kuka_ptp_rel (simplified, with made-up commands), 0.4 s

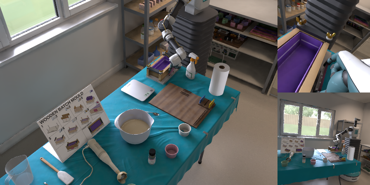R joints 0 55 70 83 -109 -110, 205 -529 64, -28 -6 -96, -20 98 0, 43, tips 14 8 124, 15 87 125, 6 45 63, -10 43 56, -22 42 51. Torso joints 407. Base. Camera 1347 -1943 1434, -55 50 -67, 68 74 0

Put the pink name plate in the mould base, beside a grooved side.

PTP_REL {A1 -1.26, A2 0.46, A3 -0.43, A4 1.52, A5 2.34, A6 -2.24}
GRIP(28.0)
